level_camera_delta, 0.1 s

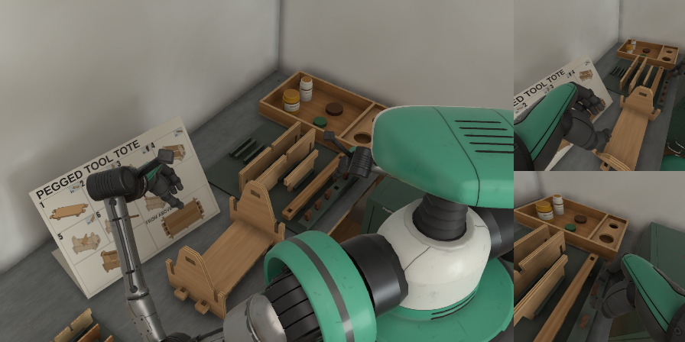R 231 1031 1053, -35 90 24, 56 -1 83, 8, tips 15 31 124, 17 62 125, 6 45 63, -10 42 56, -22 42 51. L -165 814 758, 49 87 10, 22 -1 -98, 34, tips 15 -23 124, 21 -71 125, 4 -71 125, -12 -72 122, -27 -74 109. Base. Camera 1131, 0 70 71, 100 0 0

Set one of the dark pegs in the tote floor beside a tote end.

R484488493500484500492t504521493i502480492m500500500r500502499l500500500 L500500500500500500499t500500500i500500500m500500500r500500500l500501500
